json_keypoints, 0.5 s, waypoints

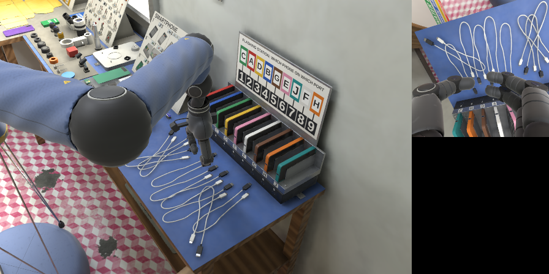R 612 -517 177, 5 -1 -100, 33 94 0, 20, tips 0 -22 158, 15 21 160, -15 21 160. Base. Camera 108 -1206 1001, 45 60 -66, 81 -59 1
{"arm": {"points": [606.2, -515.1, 296.4, 605.0, -535.5, 176.5, 618.3, -497.6, 176.6], "thumb": [0.0, -22.1, 158.5], "index": [15.2, 20.5, 160.0], "middle": [-15.2, 20.5, 160.0]}, "base": [0.0, 0.0, 0.000]}

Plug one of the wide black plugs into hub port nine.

{"arm": {"points": [551.4, -591.1, 278.2, 535.2, -605.0, 158.4, 571.8, -587.3, 158.3], "thumb": [0.0, -22.5, 158.7], "index": [15.2, 20.8, 160.1], "middle": [-15.2, 20.8, 160.1]}, "base": [0.1, 0.0, 0.000]}
